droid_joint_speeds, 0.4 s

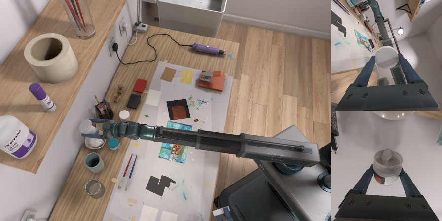R joints 38 168 168 2 -10 -1, 815 -772 174, 78 -61 -17, 62 79 1, 66. L joints -9 59 43 90 -96 165, 486 -140 216, -26 -97 0, -25 7 97, 65. Torso joints 487. Camera 741 -158 1252, -25 -41 -88, -87 50 1

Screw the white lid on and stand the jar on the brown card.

[0.00, 0.000, 0.000, 0.03, 0.00, -0.02, 0.30, 0.00, 0.000, 0.000, 0.00, 0.00, 0.00, 0.31, 0.000]
